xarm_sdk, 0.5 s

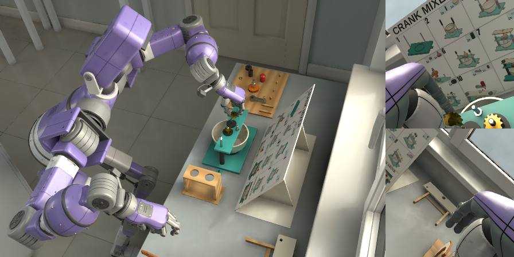R 405 -432 253, 0 0 -100, 100 9 0, 69, tips 15 5 124, 24 89 126, 6 89 126, -10 40 66. L 538 100 165, 0 0 -100, -100 -7 0, 9, tips 15 -29 124, 15 -61 125, 7 -45 63, -10 -42 56. Base. Camera 696 -944 1287, -20 63 -75, 98 20 -8
right.set_servo_cartesian([405.2, -432.4, 253.1, 180.0, -0.2, 95.3])
right.set_gripper_position(612)
right.move_thumb(15.0, 4.5, 124.4)
right.move_index(23.8, 88.7, 125.8)
right.move_middle(6.1, 88.7, 125.8)
right.move_ring(-9.8, 40.0, 66.1)
left.set_servo_cartesian([538.1, 100.2, 165.3, 179.8, 0.0, -85.8])
left.set_gripper_position(77)
left.move_thumb(15.2, -29.4, 123.8)
left.move_index(15.4, -61.1, 125.3)
left.move_middle(6.8, -44.9, 62.9)
left.move_ring(-9.8, -42.4, 55.7)
base.move(0.0, 0.0, 0.0)

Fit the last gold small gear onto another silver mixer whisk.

right.set_servo_cartesian([405.0, -432.3, 253.0, 180.0, -0.2, 95.3])
right.move_thumb(15.0, 4.2, 124.4)
right.move_index(23.8, 88.8, 125.7)
right.move_middle(6.1, 88.9, 125.8)
right.move_ring(-9.8, 40.0, 66.2)
left.set_servo_cartesian([529.6, 93.5, 160.7, 179.8, 1.1, -85.8])
left.set_gripper_position(0)
left.move_thumb(16.1, -43.5, 120.0)
left.move_index(17.4, -48.5, 121.4)
left.move_middle(6.8, -45.0, 62.9)
left.move_ring(-9.8, -42.5, 55.6)
